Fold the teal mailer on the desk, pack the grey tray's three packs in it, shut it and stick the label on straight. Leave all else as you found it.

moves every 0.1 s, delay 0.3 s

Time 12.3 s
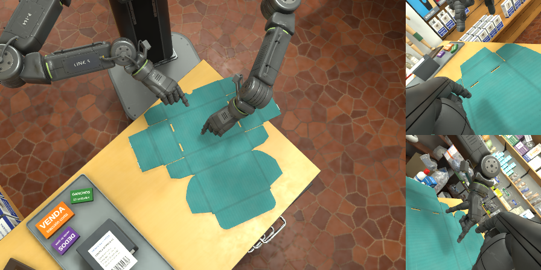C570 R483766374517597480585476454061t513489603i513589604m505537563r492533556l482533550e382726378 L518785361497600506588500548061t513511603i513411604m505463563r492466556l482467550e563736438

hold
hold
R500499501
hold
hold
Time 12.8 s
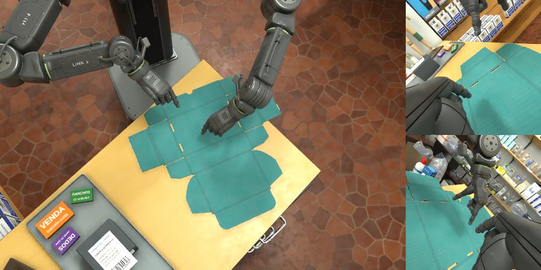C570 R479770377511599492580486442061t513489603i513589604m505537563r492533556l482533550e380727379 L518785361497600506588500548061t513511603i513411604m505463563r492466556l482467550e563736438

hold
R500499502
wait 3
R505509511t500505501i500496501
R509518520t500509500i500491499
R513526527t500511496i500488495
R514528528t500513489i500486487
R514528529t500512487i500489488
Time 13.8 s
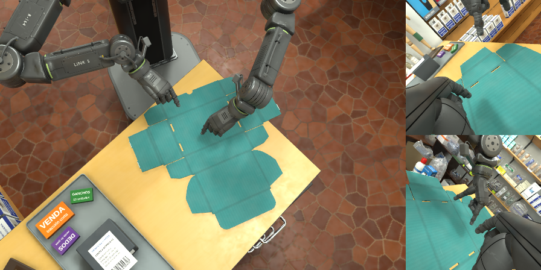C570 R479771379511599492580486442057t513492604i513586605m505537563r492533556l482533550e381727379 L518785361497600506588500548061t513511603i513411604m505463563r492466556l482467550e563736438

R513526527t500511490i500491492
R509518520t500504499i500498500m500500499
Rt500511498i501489496m500500498r500500498l500500498
Rt500501499i500499499m500499500r500501500l499500500
Rt500508496i501493497m500499500r500500499l500500499
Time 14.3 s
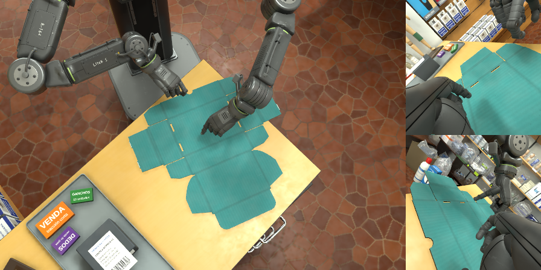C570 R485783390511599492580486442028t513511591i513567592m505537563r492533556l482533550e391738377 L518785361497600506588500548061t513511603i513411604m505463563r492466556l482467550e563736437

R500500501t500497499i499504501m500500501r500500501l500500501
hold
R500504501 L500507502
R501510501 L500521505
R501516501e501506502 L500531506
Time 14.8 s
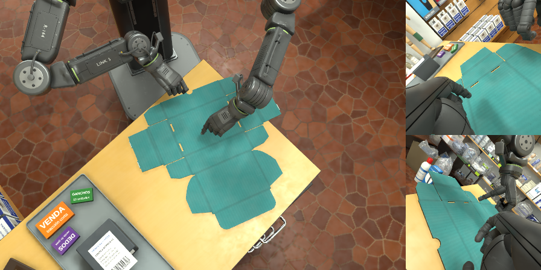C570 R486784392511599492580486442021t513516590i514562591m505536562r492534555l482533549e393741377 L518785361497600506588500548061t513511603i513411604m505463563r492466556l482467550e563736438

R502518500e501506502 L500532505
R501520500e501507503 L500527504
R501520500 L500522503
R501516501 L500515502
R501509501
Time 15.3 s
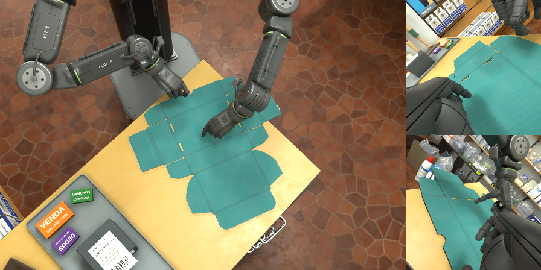C570 R487790392511599492580486442025t513513590i513565591m505537562r492534555l482533550e393743378 L518795362496600507588500547061t513511603i513411604m505463563r492466556l482467550e562741439

R501504500 L500509501
hold
Lt500498501
Lt500497501
hold
